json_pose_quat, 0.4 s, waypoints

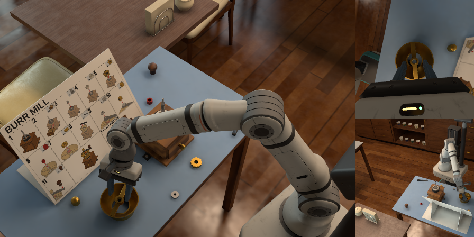R 444 437 80, -15 28 -95, 87 49 0, 44. Camera -115 705 1245, 45 -40 -80, -65 -76 1
{"arm": {"position": [0.444, 0.437, 0.080], "rotation": [0.136, -0.500, -0.851, -0.082], "gripper": 0.044}}

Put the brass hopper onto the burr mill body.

{"arm": {"position": [0.439, 0.442, 0.057], "rotation": [0.137, -0.497, -0.853, -0.081]}}
